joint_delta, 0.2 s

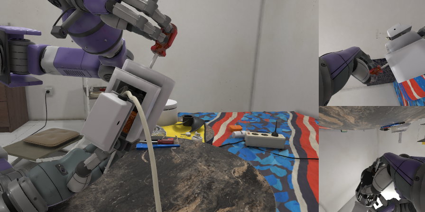R joints 83 2 -27 68 -51 52 -49, 702 108 241, 55 46 69, -41 88 -26, 75, tips 23 4 124, 21 95 126, 4 94 125, -13 93 121. L joints 129 34 -52 107 -155 88 171, 729 170 403, 64 59 -49, -74 65 -17, 19, tips 15 -29 124, 23 -63 125, 6 -63 124, -10 -43 55. Torso joints 51. Camera 960 -124 375, -60 77 -23, 79 62 2

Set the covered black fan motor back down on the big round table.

R501499500501500499500485t498559482i499461497m500480498r500491500 L500501500501498500500485t502484496i499509497m500505498r500500500
